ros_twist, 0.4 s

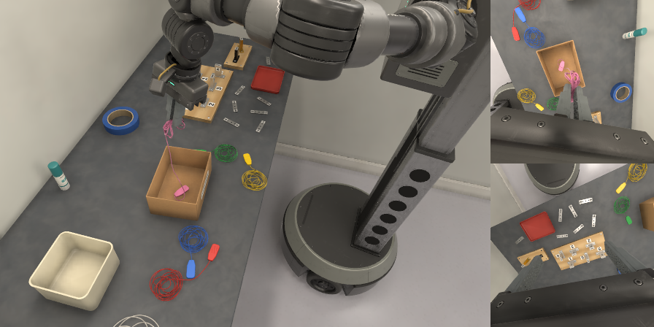R 510 89 332, 0 0 -100, 0 100 0, 110. L 539 512 272, 18 10 -98, 95 -27 15, 7. Camera 212 991 790, 20 -62 -76, -93 -37 6

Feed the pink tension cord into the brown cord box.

right_twist: {linear: {x: 0.000, y: 0.000, z: 0.000}, angular: {x: 0.00, y: 0.00, z: 0.00}}
right_gripper: {position: 0.110}
left_twist: {linear: {x: 0.001, y: 0.001, z: -0.018}, angular: {x: -0.02, y: 0.01, z: 0.00}}
left_gripper: {position: 0.008}
